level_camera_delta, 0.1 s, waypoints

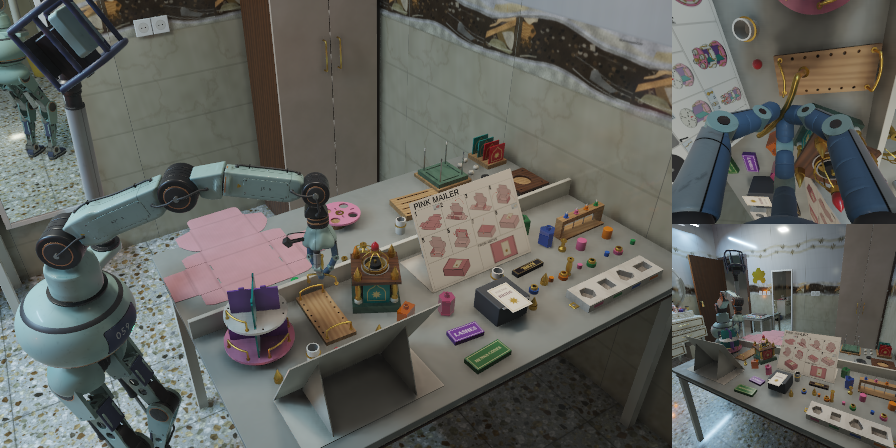R -80 1036 1300, 2 99 -12, 19 11 97, 3, tips 0 -13 147, 6 5 146, -7 5 145. Base. Camera 1271, -2 56 83, 100 4 0

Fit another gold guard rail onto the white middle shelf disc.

R472451481508555503497t500509496i491493494m509494495 B500500500
